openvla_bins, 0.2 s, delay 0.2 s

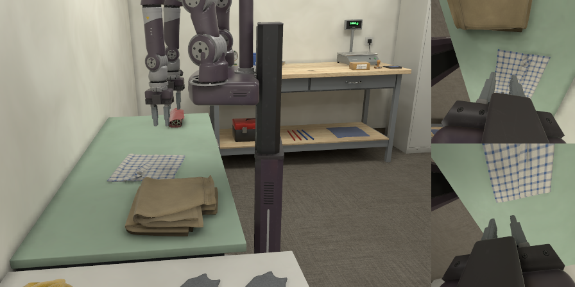R -181 -161 1649, 2 95 32, -99 -1 10, 32. L -200 -78 1414, 3 95 32, -99 0 11, 32. Base. Camera 759, -2 -95 -32

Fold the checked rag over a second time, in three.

129 144 133 128 128 128 86 129 143 133 128 128 128 87 128 128 128
